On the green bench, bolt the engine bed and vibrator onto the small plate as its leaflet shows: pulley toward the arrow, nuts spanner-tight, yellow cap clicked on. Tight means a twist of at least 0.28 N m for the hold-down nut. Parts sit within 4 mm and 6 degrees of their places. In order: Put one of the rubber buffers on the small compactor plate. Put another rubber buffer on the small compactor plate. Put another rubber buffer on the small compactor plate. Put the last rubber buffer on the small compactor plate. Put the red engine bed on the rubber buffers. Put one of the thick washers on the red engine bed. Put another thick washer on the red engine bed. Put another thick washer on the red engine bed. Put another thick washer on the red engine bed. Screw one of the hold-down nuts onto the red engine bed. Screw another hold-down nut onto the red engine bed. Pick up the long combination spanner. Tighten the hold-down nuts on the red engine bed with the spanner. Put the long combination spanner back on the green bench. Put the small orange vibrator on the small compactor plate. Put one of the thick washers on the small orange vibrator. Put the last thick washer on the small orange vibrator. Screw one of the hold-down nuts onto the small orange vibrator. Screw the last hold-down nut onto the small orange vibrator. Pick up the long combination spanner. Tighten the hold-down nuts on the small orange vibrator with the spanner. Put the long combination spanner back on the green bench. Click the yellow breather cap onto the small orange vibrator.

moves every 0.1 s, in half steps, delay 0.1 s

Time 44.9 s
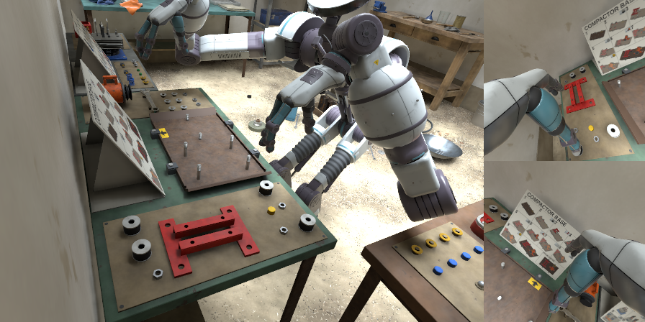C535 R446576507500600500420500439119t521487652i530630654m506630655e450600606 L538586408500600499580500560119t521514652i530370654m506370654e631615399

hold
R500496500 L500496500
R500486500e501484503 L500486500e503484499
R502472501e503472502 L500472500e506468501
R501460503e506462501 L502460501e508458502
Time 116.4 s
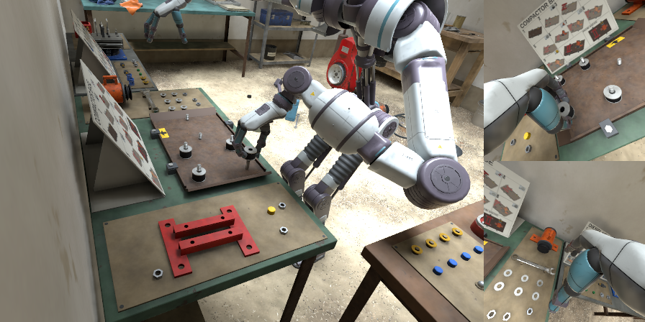C535 R431587585500600500405500469119t521486652i530630654m506630655e519539691 L521630456500600499590500544033t521469653i533418654m509415655e633607401

hold
hold
L500502500
L502516501
L502534501
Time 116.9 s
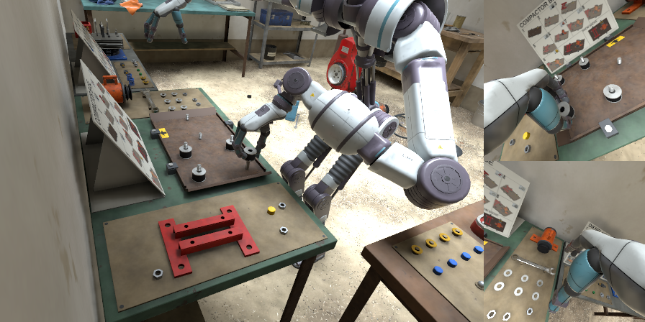C535 R431587585500600500405500469119t521486652i530630654m506630655e519539691 L521631456500600499590500544033t521469653i533418654m509415655e634607401

L500544500e516506504
L500544500e516504504
L500532500e511504504
L502518501t501490498i500505499m499506498
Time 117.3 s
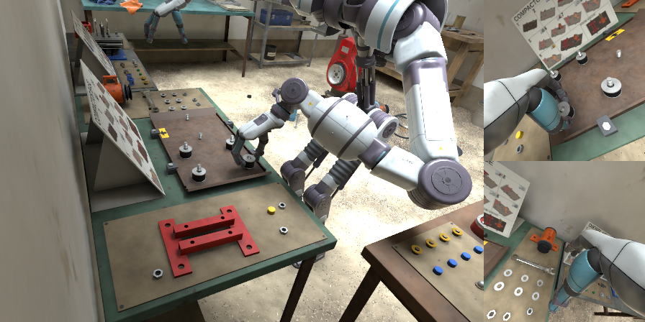C535 R431587585500600500405500469119t521486652i530630654m506630655e519539691 L521639456501600499590500544033t521469653i533418654m509415655e637608402

L502508501t500497500i500502500m500502500
Lt500501500i500499500m500499500
hold
Lt500501500i500499500m500499500
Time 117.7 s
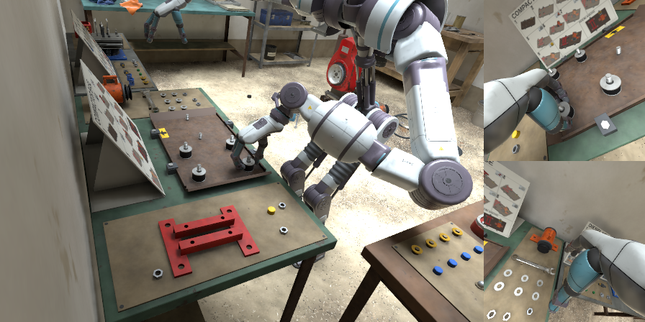C535 R431587585500600500405500469119t521486652i530630654m506630655e519539691 L521642456500600499590500544035t521471653i534417655m509414655e638609402

Li500499500m500499500
L500500500t500503500i499497500m500497500
Lt500506500i499491500m500493500
Lt500509500i500488500m500491500
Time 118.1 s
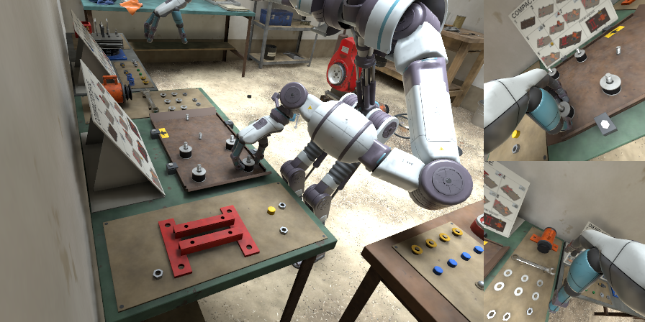C535 R431587585500600500405500469119t521486652i530630654m506630655e519539691 L521642456500600499590500544038t521472653i534415655m509412655e638609402

Li500491500
hold
Lt501501500
Lm500500499
